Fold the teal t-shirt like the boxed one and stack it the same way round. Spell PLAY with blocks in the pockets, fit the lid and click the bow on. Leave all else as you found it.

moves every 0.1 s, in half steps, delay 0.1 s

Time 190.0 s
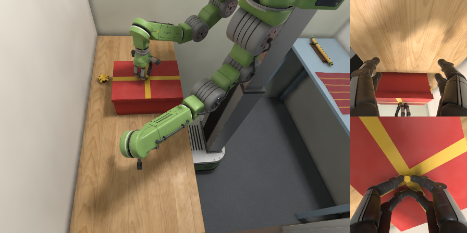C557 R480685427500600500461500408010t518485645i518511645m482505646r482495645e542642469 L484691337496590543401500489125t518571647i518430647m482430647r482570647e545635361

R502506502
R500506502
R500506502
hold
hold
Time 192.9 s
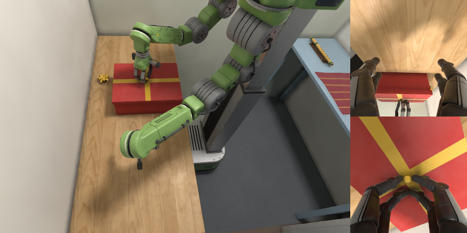C557 R480689427500600500461500408018t518481645i518515645m482508646r482491646e542644469 L484691337496590543401500489125t518571647i518430647m482430647r482570647e545635361

Rt500500501m500515501r500486501
Rt500499500i500504500m500513500r500487500
R502492502i500503500m500511500r500490500
R500484502t500496500i500504500m500510500r500491500
R500476502i500504500m500502500r500498500
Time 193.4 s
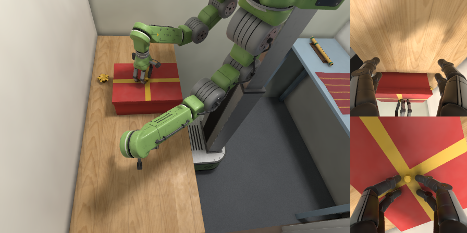C557 R480688427500600500461500408029t518477646i518522646m482527646r482474646e542644469 L484691337496590543401500489125t518571647i518430647m482430647r482570647e545635361

R502474502m500497500r500502500
R502482502m500495500r500504500
hold
hold
R491498504
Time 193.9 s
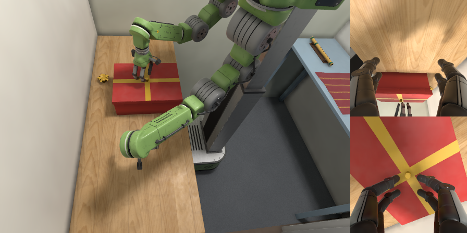C557 R480684427500600500461500408035t518474646i518526646m482527646r482473646e542642469 L484691337496590543401500489125t518571647i518430647m482430647r482570647e545635361

R479496510500498500500t500498500i500503500m500502500r500498500
R466494514
R457494518500498500500t500497500i500503500m500503500r500497500
R449494519498496500500t500497500i500503500m500503500r500497500
R443496522498494500500t500497500i500503500m500503500r500497500
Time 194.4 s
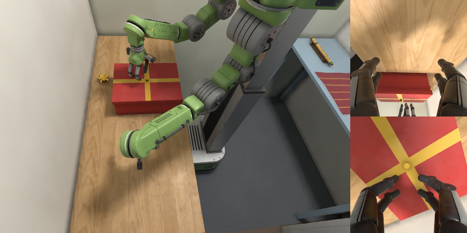C557 R473683429500600500462500407040t518472646i518528646m482528646r482472646e537640468 L484691337496590543401500489125t518571647i518430647m482430647r482570647e545635361

R440498525500488500500t500497500i500503500m500503500r500496500
R438498526500482502500t500497500i500503500m500503500
R436500526500480502500t500497500i500504500m500504500r500496500
R436500526500478502500t500497500
R438500526500478502500t500497500i500504500m500504500r500496500
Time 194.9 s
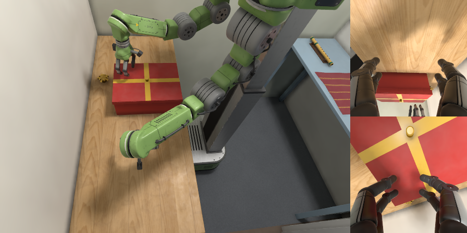C557 R457683435501600500474500403049t518468646i518532646m482532646r482468646e526638466 L484691337496590543401500489125t518571647i518430647m482430647r482570647e545635361

R440500525500478502500t500497500
R443502524498478500500t500496500i500504500m500504500r500496500
R449502521498476500500
R455502520500474502500t500497500m500503500
R460500517500472502500t500498500i500502500m500503500r500498500
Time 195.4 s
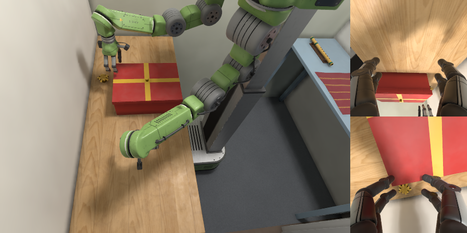C557 R440684441501600500497500400059t518462646i518537646m482537646r482463646e511633465 L484691337496590543401500489125t518571647i518430647m482430647r482570647e545635361

R464502517500470502500e470480501
R466502516500470502500t500498500i500502500r500498500e472482501
R468504516500470502500e474484503
R470506516498470502500t500498500i500502500m500502500r500498500e474488503
R474506513498470500500
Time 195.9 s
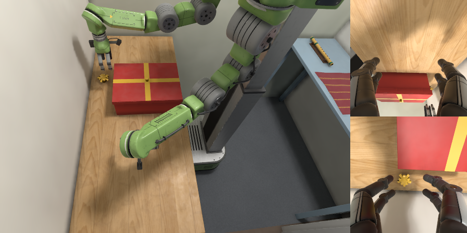C557 R431685445501600500521500402063t518460646i518539646m482540646r482461646e505629465 L484691337496590543401500489125t518571647i518430647m482430647r482570647e545634361

R475506511500470500500i500502500r500498500
R477508510500470502500t500499500
R479512508500470502500
R481522506500470502500
R480534504500470500500
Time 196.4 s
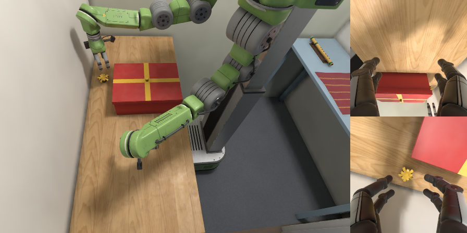C557 R424688448501600500547500412067t518459646i518541646m482541646r482459646e499626466 L484691337496590543401500489125t518571647i518430647m482430647r482570647e545634361

R484546503500470500500
R488554502498472502500
R496556501498480502500
R500550502500490502500
R504540501500494502500
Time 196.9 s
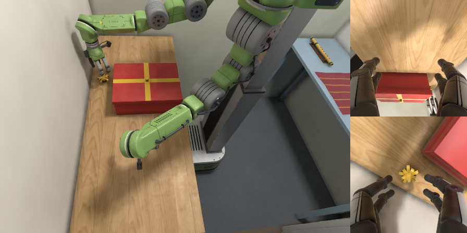C557 R420700448501600500568499426067t518458646i518541646m482541646r482459646e494627465 L484691337496590543401500489125t518571647i518430647m482430647r482570647e545634361

R504528501
R502516502
hold
R502498502
hold
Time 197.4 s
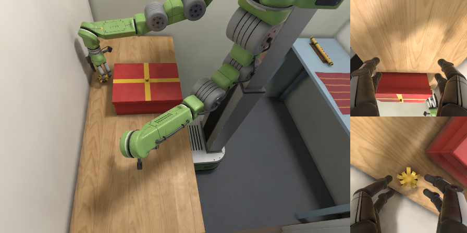C557 R420707448500600500569500428067t518458646i518541646m482541646r482459646e494628465 L484691337496590543401500489125t518571647i518430647m482430647r482570647e545634361

R502500502
R502510500
R504520497
R502526498
R502528502
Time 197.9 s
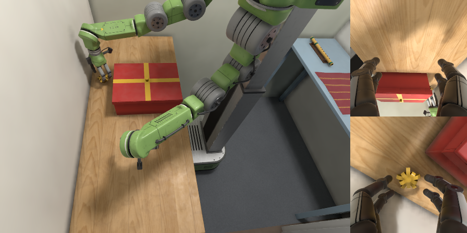C557 R420709447500600500569500428067t518458646i518541646m482541646r482459646e493629464 L484691337496590543401500489125t518571647i518430647m482430647r482570647e545634361

R502524502
R504522501
R502516502
R502512502
hold
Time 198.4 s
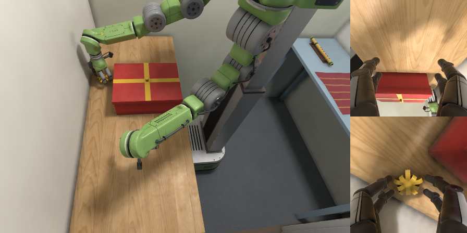C557 R420716447501600500569500428067t518458646i518541646m482541646r482459646e491629464 L484691337496590543401500489125t518571647i518430647m482430647r482570647e545634361

hold
hold
Rt500505500i500495500m500495500r500505500
hold
Rt500505500m500495500r500505500
Rt500505500i500495500m500495500r500505500
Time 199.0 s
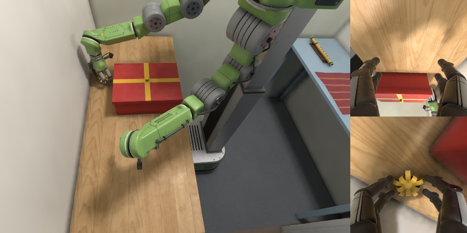C557 R420717447500600500569500428061t518462646i518538646m482538646r482462646e491629464 L484691337496590543401500489125t518571647i518430647m482430647r482570647e545634361

Rt500505500m500495500r500505500
Rt500499500i500500501m500495500r500505500
Rt500501500i500499500m500499500r500501500
Rt500505499i500493499m500494499r500506499
Rt500509499i500487498m500488498r500512498
Rt500510498i500485497m500486497r500514497
Ri500486498
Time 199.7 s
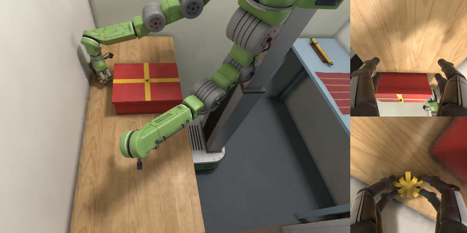C557 R420717447500600500569500428053t519466646i518535646m482533646r482467646e491629464 L484691337496590543401500489125t518571647i518430647m482430647r482570647e545634361

Ri500487498
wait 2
R505488503t500513497i500480496m500480496r500520496
R505476503t500516496i500477494m500477494r500523494
R502462502
R502452502r500523494
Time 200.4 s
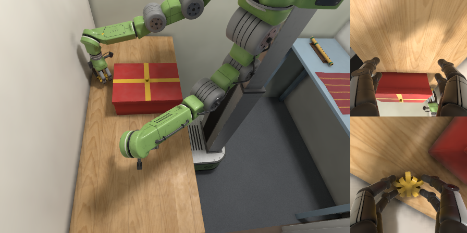C557 R420714447500600500569500428051t519467646i518534646m482532646r482467646e493630464 L484691337496590543401500489125t518571647i518430647m482430647r482570647e545634361

R502442502500506500500
R502436502500512498500
R502432502500514498500
R502434502500514500500
R504442501500516500500
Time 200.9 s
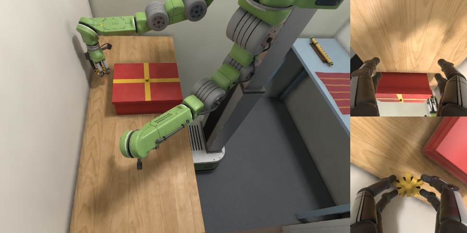C557 R420700447500600500564500424051t519467646i518534646m482532646r482467646e495627465 L484691337496590543401500489125t518571647i518430647m482430647r482570647e545634361

R506450501500520500500
R510456500500524498500
R514460501500526498500
R518464501500528500500
R524468498500530500500
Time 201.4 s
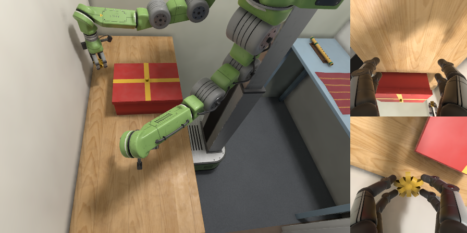C557 R422687447500600500549500413051t519467646i518534646m482532646r482467646e497625465 L484691337496590543401500489125t518571647i518430647m482430647r482570647e545634361

R528472497500530498500
R528476497500528498500
R532484496500528500500
R533488494500528500500
R539490493500528498500
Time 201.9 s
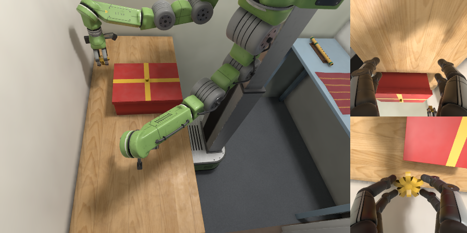C557 R429680446500600500521500402051t519467646i518534646m482532646r482467646e504628465 L484691337496590543401500489125t518571647i518430647m482430647r482570647e545634361

R545490488500528498500
R552492484500530500500
R556494484500530500500
R558496483500528498500
R558496481500528498500
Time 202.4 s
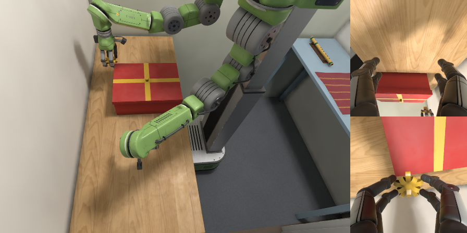C557 R440678442500600499497499400051t519467646i518534646m482532646r482467646e512632465 L484691337496590543401500489125t518571647i518430647m482430647r482570647e545634361

R556496482500526498500
R556498482500522500500
R556500482502516500500
R560500481502514498500
R559500479500512498500
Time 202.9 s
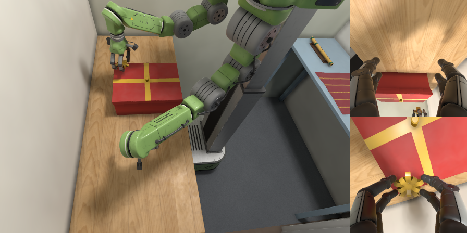C557 R456678436500600500475500403051t519467646i518534646m482532646r482467646e526636466 L484691337496590543401500489125t518571647i518430647m482430647r482570647e545634361

R561500479500512498500
R561500479500512500500
R562500481500512500500
R560500481500512498500
R560500481500510498500
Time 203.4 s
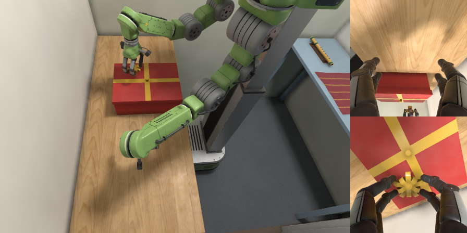C557 R472678431499600500464500407051t519467646i518534646m482532646r482467646e536639467 L484691337496590543401500489125t518571647i518430647m482430647r482570647e545634361

R554504482500506498500
R548508485498504498500
R537510489
R527508493500502500500
R516504497
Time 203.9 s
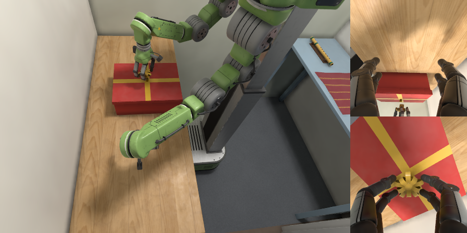C557 R483679426500600499460500408051t519467646i518534646m482532646r482467646e542642469 L484691337496590543401500489125t518571647i518430647m482430647r482570647e545634361

hold
hold
Ri501477494m501477494r501523494
Ri501477494m501477494r501523494
R500502502i501477494m501477494r501523494
R500504502i501477494m501478494r501523494
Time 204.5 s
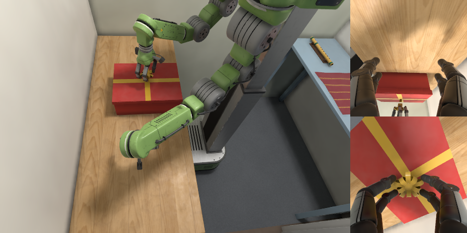C557 R485680426500600500459500409051t519467646i518534646m482532646r482467646e543642469 L484691337496590543401500489125t518571647i518430647m482430647r482570647e545634361

R500506502i501477494m501478494r501523494
R502508502i501477494m501477494r501523494
R502510502i501477494m501477494r501523494
R502508502i501477494m501477494r501523494
R500508502t499516496i502477494m501478494r501523494
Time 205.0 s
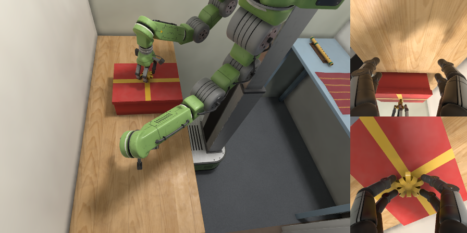C557 R485682426500600500459500409051t519467646i518534646m482532646r482467646e543644469 L484691337496590543401500489125t518571647i518430647m482430647r482570647e545634361

R500508502i502477494m502478494r502523494
Ri502477494m502477494r502523494
R502500502i502477494m502477494r502523494
Ri502477494m502477494r502523494
Ri502477494m502477494r502523494
Ri502477494m502477494r502523494
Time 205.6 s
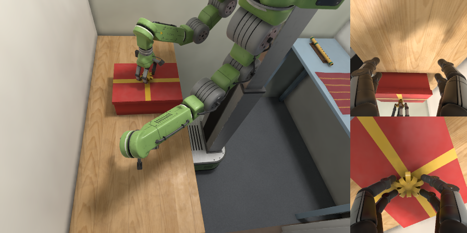C557 R484684426500600500459500409051t519467646i518534646m482532646r482467646e543645470 L484691337496590543401500489125t518571647i518430647m482430647r482570647e545634361

R502502502i502477494m502477494r502523494
R502506502i502477494m502477494r502523494
R500508502i502477494m502477494r502523494
R500508502i502477494m502477494r502523494
R502506502i502477494m502477494r502523494
R502506502i502477494m502477494r502523494
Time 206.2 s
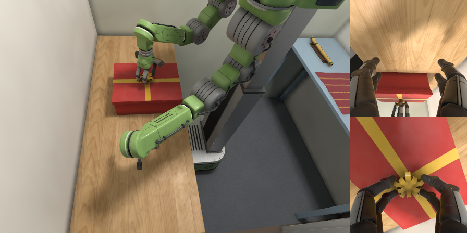C557 R484685426500600500459500409051t519467646i518534646m482532646r482467646e543646470 L484691337496590543401500489125t518571647i518430647m482430647r482570647e545634361

R502506502i502478494m502477494r502523494
R503506504i502478494m502477494r502523494
R503508504i502478495m502477494r502523494
R502510502i502478495m502477494r502523494
Ri502478495m502477494r502523494
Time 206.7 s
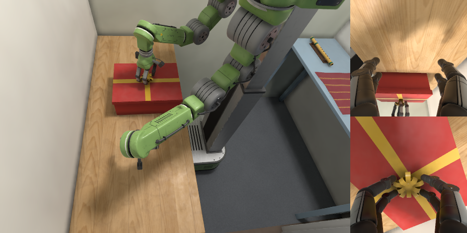C557 R484686426500600500459500409051t519467646i518533646m482532646r482467646e544646470 L484691337495590543401500489125t518571647i518430647m482430647r482570647e545634361

Ri502478494m502478494r502523494
Ri502478494m502478494r502523494
Ri502478494m502478494r502523494
Ri502478495m502478494r502523494
R502504502i502478495m502478494r502523494
R502500502i502478495m502478494r502523494
R502498502i502478495m502478494r502523494
R502496502i502478495m502478494r502523494
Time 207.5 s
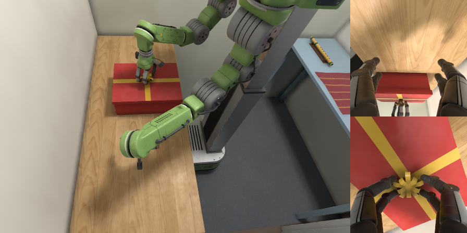C557 R484686426500600500459500409050t519467646i518533646m482532646r482467646e543646470 L484691337496590543401500489125t518571647i518430647m482430647r482570647e545634361

R502494502i502478495m502478495r502523494
R502494502i502478494m502478494r502523494
R503494504i502478494m502477494r502523494e500490500
R503494504i502477494m502477494r502523494
Ri502477494m502477494r502523494
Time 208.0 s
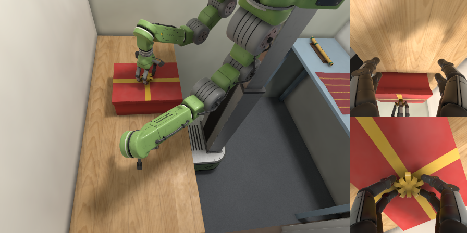C557 R484685426500600500459500409051t519467646i518534646m482532646r482468646e544645470 L484691337496590543401500489125t518571647i518430647m482430647r482570647e545634361

Ri502477494m502477494r502523494
Ri502477494m502477494r502523494
Ri502477494m502477494r502523494
Rt499518496i502474493m502474493r502526493
R502502502t499520495i502472492m502471491r502529491
R502504502i502471492m502471491r502529491
R502506502i502471492m502471491r502529491
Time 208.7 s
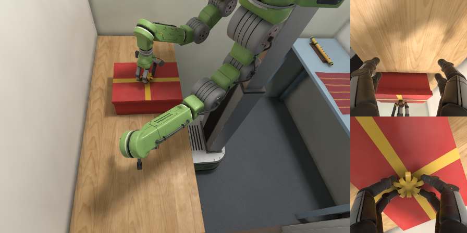C557 R484685426500600500459500409050t518467646i518534646m482532646r482468646e544645470 L484691337496590543401500489125t518571647i518430647m482430647r482570647e545634361

R502508502i502471492m502471491r502529491
R500508502i502471492m502471491r502529491
R500510502i502471492m502471491r502529491
R500512502i502471492m502471491r502529491
R500514502i502472491m502471491r502529491
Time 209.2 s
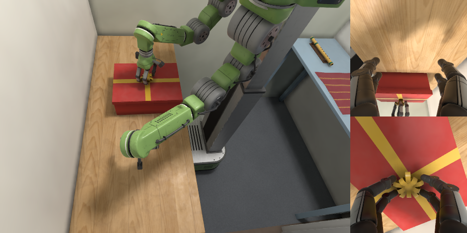C557 R485686426500600500459499409050t518467646i518533646m482532646r482468646e544646470 L484691337495590543401500489125t518571647i518430647m482430647r482570647e545634361

Ri502472491m502472491r502529491
R500512502i502473492m502472492r502528492
Rt500517495i502484496m502481495r502517495
Rt500518495i502484496m502482495r502516495
Ri502484496m502482495r502516495
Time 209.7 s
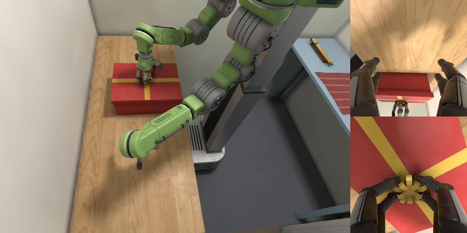C557 R484688426501600500459501409027t518476644i518519642m482519642r482482643e544646470 L484691337496590543401500489125t518571647i518430647m482430647r482570647e545634361

Rt500516495i502484495m502481494r502516494
Ri502483495m502481494r502516494
Ri502483495m502481494r502516494
Rt500509498i501491498m501489498r501509498
Rt500501500i500499500m500499500r500501500
Rt500499500i500501500m500501500r500499500
Rt500499500i500501500m500501500
Rt500498500i500502501m500502501r500500499
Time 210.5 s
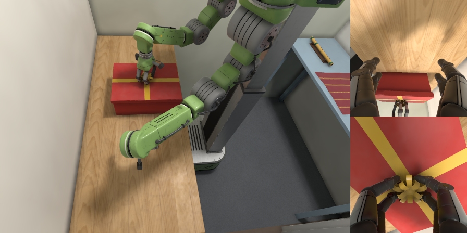C557 R484688426501600500459501409030t519475644i518520643m482521643r482480644e544646470 L484691337496590543401500489125t518571647i518430647m482430647r482570647e545634361

Rt500498500i500503501m500502501r500499500
Rt500490501i500513502m500512502r500488501
Rt500481502i500523504m500523504r500477502
Rt500476501i500531503m500530503r500471501
Rt500486501i500531502m500530502r500477501
Rt500498500i500514500m500513500r500493500
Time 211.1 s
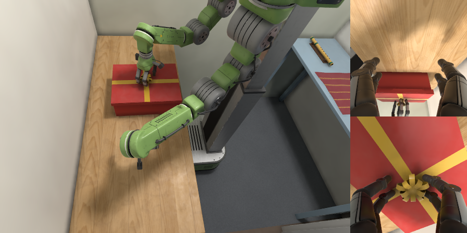C557 R484688426500600500459500409073t519453646i518543646m482543646r482456646e544646470 L484691337496590543401500489125t518571647i518430647m482430647r482570647e545634361

Rt500504500i500498500m500499500r500502500
Ri500492501m500493501r500505501
Rr500504501
Rt500501500m500496500
hold
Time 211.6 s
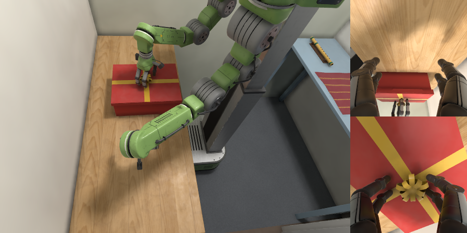C557 R484688426500600500459500409073t519455646i518545647m482545647r482456647e544647470 L484691337496590543401500489125t518571647i518430647m482430647r482570647e545634361

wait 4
R500496498
R497494492t500502501i500498500m500499501r500501500
R497490492t500504500i500494499m500494500r500506499
R497488496t500502500i500498500m500498500r500502500
R500486498t500503500i500496500m500496500r500504500
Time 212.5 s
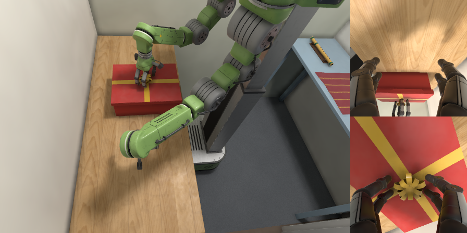C557 R484687424500600500459500409069t519457647i518542647m482543647r482457647e543646469 L484691337496590543401500489125t518571647i518430647m482430647r482570647e545634361

R500486500t500501500i500501500m500501500r500499500
hold
Rt500499500i500501500m500501500r500499500
hold
Rt500505500i500495500m500495500r500505500
Rt500505500
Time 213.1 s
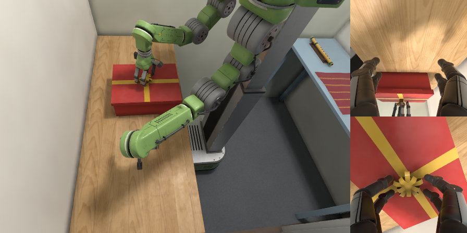C557 R483685424500600500459500409066t519459646i518541647m482541647r482459646e542645468 L484691337496590543401500489125t518571647i518430647m482430647r482570647e545634361

Rt500505500i500495500m500495500r500505500
Rt500505500i500495500m500495500r500505500
Rt500505500i500495500m500495500r500505500
Rt500499500i500499500m500495500r500505500
Rt500503499i500496499m500496499
Rt500509498i500486497m500487497r500512497
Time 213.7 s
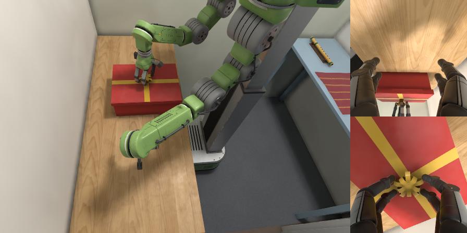C557 R483685424500600500459500409055t519464647i518536647m482534647r482465647e542645468 L484691337496590543401500489125t518571647i518430647m482430647r482570647e545634361

Rt500517497i500478495m500479495r500521495
Rt500518496i500476494m500476494r500525493
Rm500477494
Ri500477494r500523494
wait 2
R502496502
R502494502
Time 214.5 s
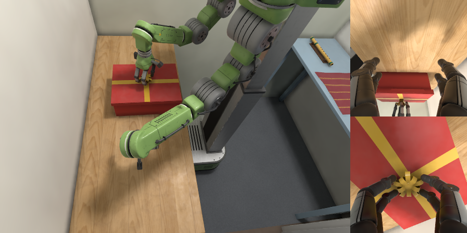C557 R483685424500600500459500409050t519467646i518533646m482532646r482467646e542645468 L484691337496590543401500489125t518571647i518430647m482430647r482570647e545634361

hold
hold
hold
R500494502
R500488502
R502484502
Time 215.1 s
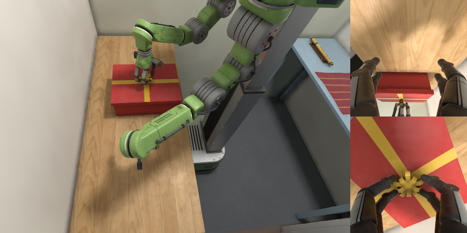C557 R483684424500600500459500409050t519467646i518533646m482532646r482467646e542644468 L484691337496590543401500489125t518571647i518430647m482430647r482570647e545634361

R502482502
R502484502
R500486502
hold
hold
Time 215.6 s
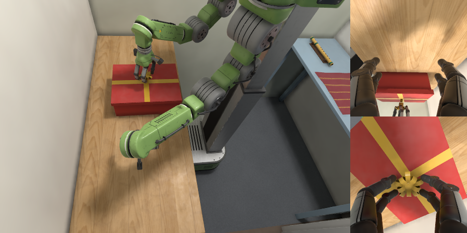C557 R483680424500600500459500409050t519467646i518533646m482532646r482467646e542642468 L484691337496590543401500489125t518571647i518430647m482430647r482570647e545634361

hold
R503502504
R503508504
R502512502e502502502
R502512502e502500502
R502512502e502504502
